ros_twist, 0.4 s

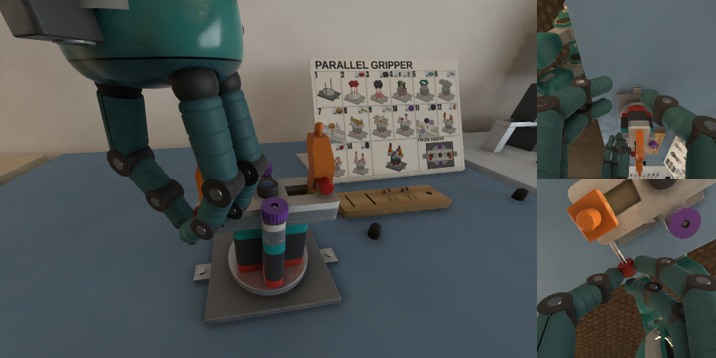R 315 23 155, -2 0 -100, -46 -89 1, 4, tips 0 -11 145, 12 15 147, -12 5 145. L 343 253 224, 0 -31 -95, 100 -7 2, 26, tips 0 22 145, 12 -21 146, -12 -21 146. Base. Head -9 30. Camera 197 -15 250, 85 -14 -51, -16 -99 0

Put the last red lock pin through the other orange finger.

right_twist: {linear: {x: 0.015, y: 0.001, z: -0.009}, angular: {x: 0.00, y: 0.00, z: 0.00}}
right_gripper: {position: 0.000}
right_thumb: {thumb_x: 0.000, thumb_y: 0.000, thumb_z: 0.000}
right_index: {index_x: 0.000, index_y: 0.000, index_z: 0.000}
right_middle: {middle_x: 0.000, middle_y: 0.000, middle_z: 0.000}
left_twist: {linear: {x: 0.000, y: 0.000, z: 0.000}, angular: {x: 0.00, y: 0.00, z: 0.00}}
left_gripper: {position: 0.025}
left_thumb: {thumb_x: 0.000, thumb_y: 0.000, thumb_z: 0.000}
left_index: {index_x: 0.000, index_y: 0.000, index_z: 0.000}
left_middle: {middle_x: 0.000, middle_y: 0.000, middle_z: 0.000}
cmd_vel: {linear: {x: 0.000, y: 0.000}, angular: {z: 0.000}}
head: {pan: 0.00, tilt: 0.00}
